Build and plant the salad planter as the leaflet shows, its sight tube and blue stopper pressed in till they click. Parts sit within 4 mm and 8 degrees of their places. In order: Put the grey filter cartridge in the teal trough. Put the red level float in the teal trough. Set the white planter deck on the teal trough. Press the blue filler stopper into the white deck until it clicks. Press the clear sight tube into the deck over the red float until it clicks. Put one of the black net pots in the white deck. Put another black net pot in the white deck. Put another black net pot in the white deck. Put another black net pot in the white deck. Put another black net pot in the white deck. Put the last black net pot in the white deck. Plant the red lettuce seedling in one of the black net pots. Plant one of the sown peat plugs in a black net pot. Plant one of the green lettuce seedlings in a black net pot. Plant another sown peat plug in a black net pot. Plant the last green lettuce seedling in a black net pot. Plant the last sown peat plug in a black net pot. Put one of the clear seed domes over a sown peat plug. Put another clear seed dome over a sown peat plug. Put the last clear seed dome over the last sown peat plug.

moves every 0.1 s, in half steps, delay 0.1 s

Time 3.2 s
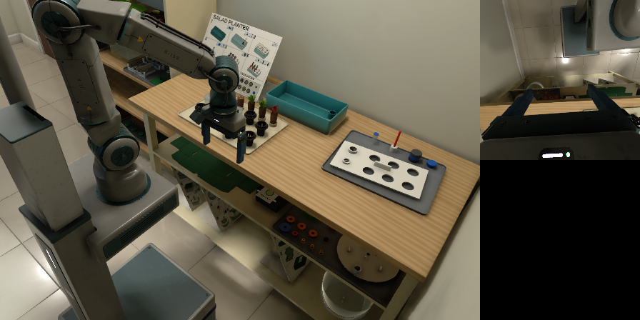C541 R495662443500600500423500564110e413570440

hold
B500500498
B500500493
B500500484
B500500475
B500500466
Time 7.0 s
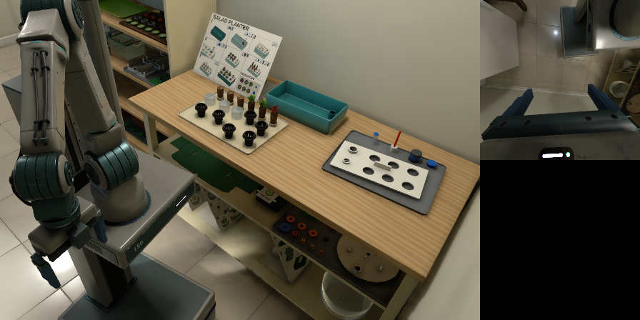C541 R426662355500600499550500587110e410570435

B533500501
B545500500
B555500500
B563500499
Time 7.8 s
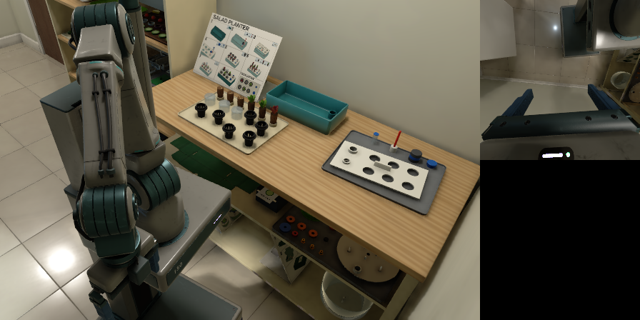C541 R459662336500600499550500587110e442570416

B561500499
B553500499
B542500500
B531500500
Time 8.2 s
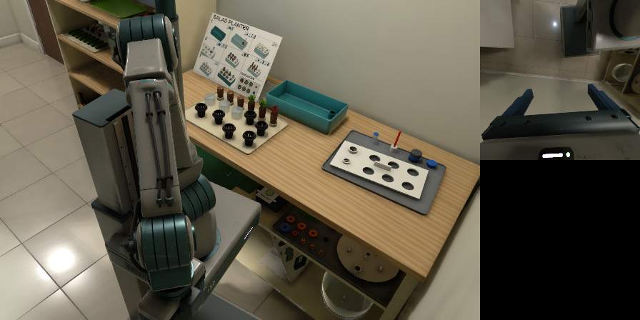C541 R480662324500600500550500586110e464570404

B518500500
B506500502
B500500508
B499500518
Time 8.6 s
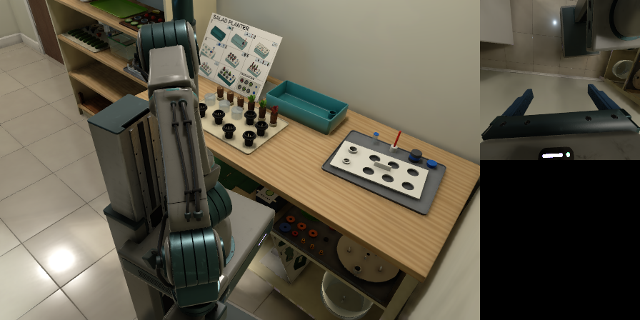C541 R488662319500600500550500586110e472570400

B500500530
B500500541
R500500502 B500500551
B500500559
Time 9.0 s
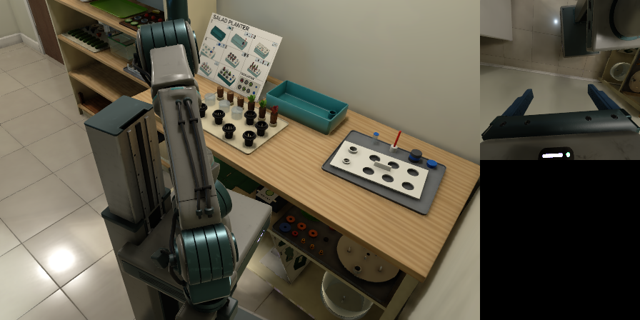C541 R493662321500600500544500590110e472570400

R502500500 B500500567
B500500573
B500500579
B500500583
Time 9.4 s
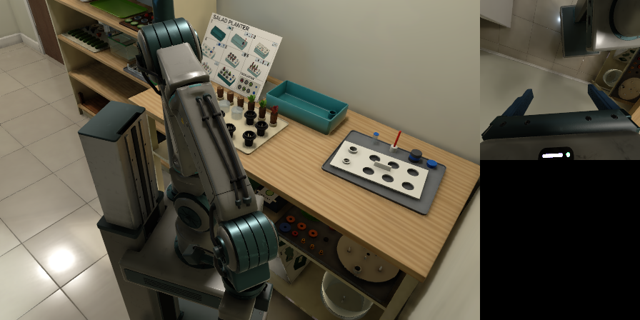C541 R508662326500600500528500596110e473570400

B500500586
B500500588
B500500589
B500500588
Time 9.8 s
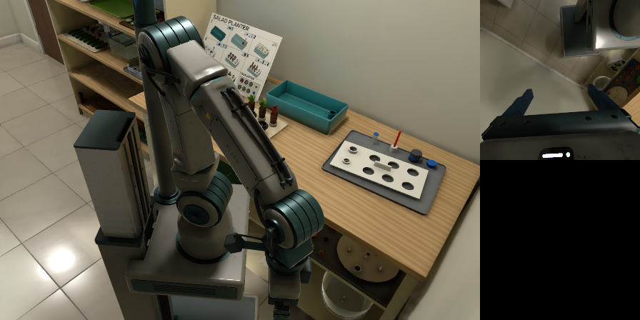C541 R525662337500600500504500600110e474570401

B500500585
B500500581
B500500577
B500500570
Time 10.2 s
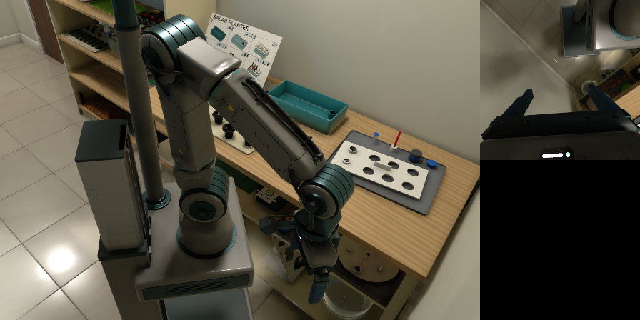C541 R539662352500600500481500598110e474570402

B500500562
B500500553
B500500545
B500500535
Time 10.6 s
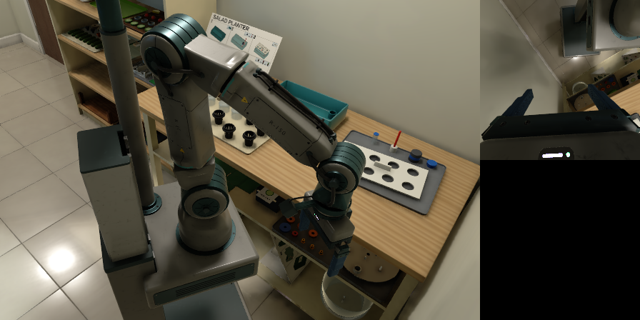C541 R548662365500600500464500593110e475570403

B500500524
B500500513
R500500498 B502500508
B508500515
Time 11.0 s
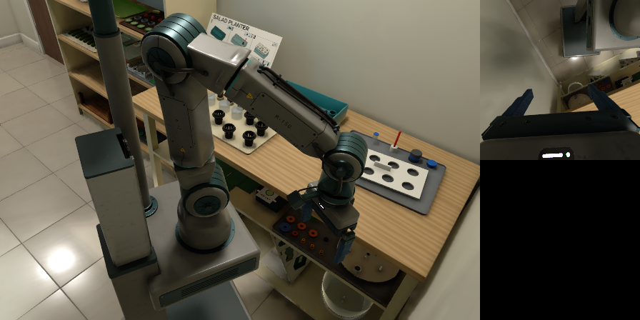C541 R550662371500600500457500590110e475570403

R500500500 B516501532
B525501550
R502500504 B531502564
B536502571
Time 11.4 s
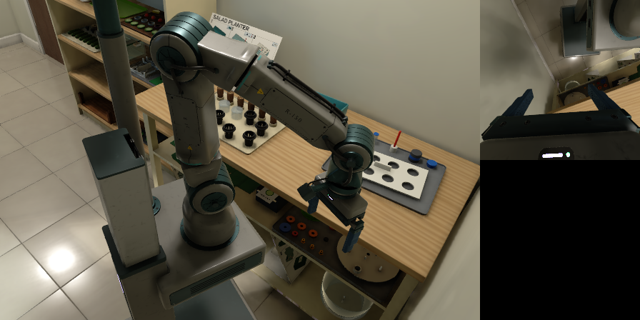C541 R557662380501600500450500586110e480570406

B537503576
B536503572
B533502566
B528502553
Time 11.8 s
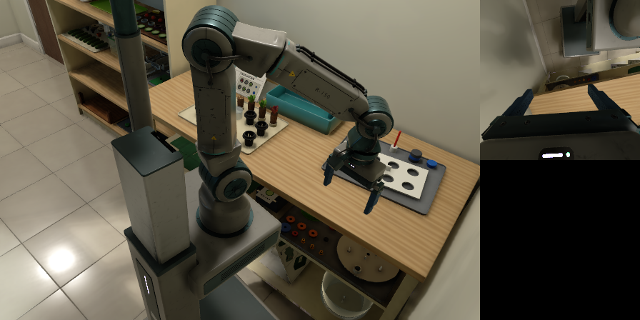C541 R573662406500600500433500574110e491570415

B521501539
B511501523
hold
R498500496
